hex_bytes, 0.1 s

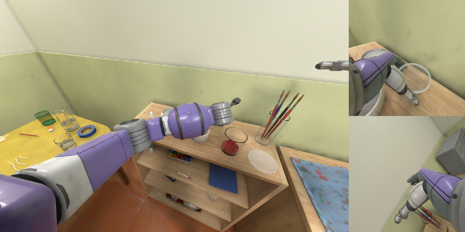R 375 64 263, -7 14 99, 100 -2 7, 96, tips 15 -12 123, 21 106 124, 4 106 125, -13 107 122. L 194 380 468, 48 81 34, 59 -1 -81, 89, tips 15 9 124, 21 -95 125, 4 -94 125, -12 -89 121. Camera 1368, 0 61 79, 100 0 0

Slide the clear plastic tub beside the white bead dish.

8008008008008008000008008008008008008008008008008008008008008017C88008008000C77FB81A7F97FC7F17FF8007F38008007F3800
